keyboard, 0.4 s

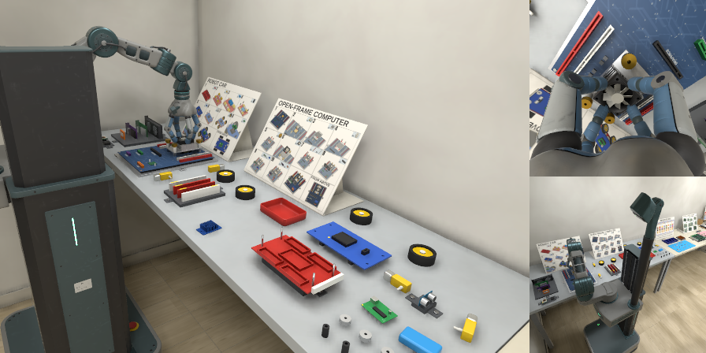R -305 482 1522, 0 100 1, -60 -1 80, 53, tips 0 -36 156, 35 0 157, 0 36 157, -37 0 157. Base. Camera 558, 2 39 92, 100 -5 0

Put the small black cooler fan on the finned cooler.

> r15 x15
